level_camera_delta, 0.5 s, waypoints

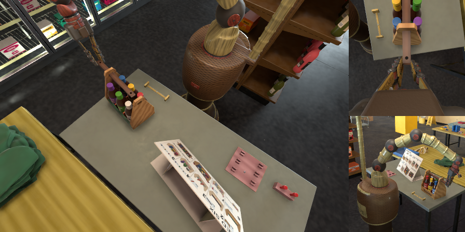R -347 603 601, 20 96 -20, -69 0 -73, 23. Base. Camera 812, 6 89 44, 100 -6 0

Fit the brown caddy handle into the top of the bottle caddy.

R541499458499500499477 B500500500
